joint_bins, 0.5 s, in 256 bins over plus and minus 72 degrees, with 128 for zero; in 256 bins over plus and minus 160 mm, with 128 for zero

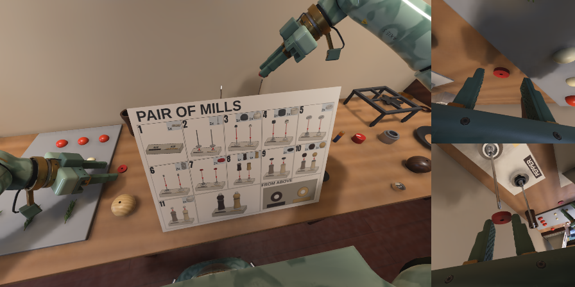R joints 100 53 -70 88 139 -95 -4, 573 -223 231, 21 57 -79, -94 35 0, 25. L joints 89 84 -97 131 90 -47 12, 434 268 35, 41 -45 -79, 74 67 0, 53. Torso joints 282. Base. Head -9 51. Camera 164 -12 431, 62 -10 -77, -16 -99 0

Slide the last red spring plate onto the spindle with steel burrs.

124 129 128 129 125 131 125 2 128 128 128 128 128 128 128 124 128 128 128 128 128 128
